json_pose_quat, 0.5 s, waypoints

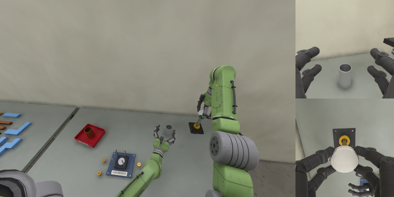R 576 -280 368, 0 0 -100, -100 1 0, 32, tips 18 -24 145, 18 24 145, -18 23 145, -18 -23 145. L 535 -75 217, 95 -30 -9, -30 -95 0, 90, tips 19 53 147, 18 -53 147, -18 -53 147, -18 53 147. Base. Camera 117 8 844, 76 7 -64, 10 -100 0
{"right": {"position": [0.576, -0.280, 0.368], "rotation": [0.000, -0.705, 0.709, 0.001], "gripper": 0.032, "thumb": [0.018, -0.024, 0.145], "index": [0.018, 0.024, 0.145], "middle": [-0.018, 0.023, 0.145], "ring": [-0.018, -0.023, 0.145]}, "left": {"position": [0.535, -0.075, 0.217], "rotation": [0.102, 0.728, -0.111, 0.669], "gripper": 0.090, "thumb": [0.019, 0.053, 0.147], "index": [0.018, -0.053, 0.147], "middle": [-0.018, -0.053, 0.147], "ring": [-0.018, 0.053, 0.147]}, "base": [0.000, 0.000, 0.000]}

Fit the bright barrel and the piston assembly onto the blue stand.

{"right": {"position": [0.579, -0.282, 0.368], "gripper": 0.017, "thumb": [0.017, 0.005, 0.132], "index": [0.021, -0.020, 0.119], "middle": [-0.015, -0.018, 0.122], "ring": [-0.015, 0.018, 0.123]}, "left": {"position": [0.548, -0.082, 0.180], "rotation": [0.102, 0.729, -0.111, 0.668]}}
